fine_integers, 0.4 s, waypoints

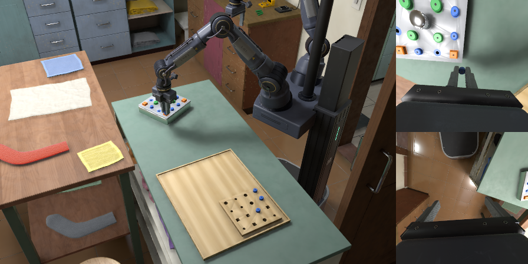R 446 -1 309, 0 0 -100, 0 100 0, 110. L 402 557 93, 0 -1 -100, -100 -9 0, 15. Base. Camera -691 1522 1157, 52 -57 -64, -74 -67 -1
44576,-125,30873,-1,-31401,27,11000,40217,55712,9266,23176,-21118,62,1534,0,0,0

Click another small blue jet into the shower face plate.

44589,-127,30861,1,-31390,25,11000,47269,53633,7774,23243,-21130,-11,0,-1,-1,-2
